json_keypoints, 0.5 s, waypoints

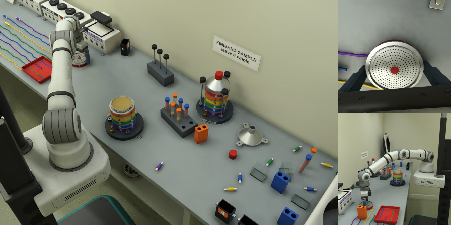R 419 655 20, -1 1 -100, 44 -90 -1, 107. Base. Camera -146 -852 1203, 43 54 -72, 79 -62 0
{"arm": {"points": [419.3, 654.8, 140.2, 391.0, 712.7, 20.7, 446.3, 598.3, 19.7]}, "base": [0.0, 0.0, 0.000]}

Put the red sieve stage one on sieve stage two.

{"arm": {"points": [416.4, 625.2, 217.4, 391.0, 679.2, 97.9, 440.3, 572.6, 97.0]}, "base": [0.1, 0.0, 0.000]}
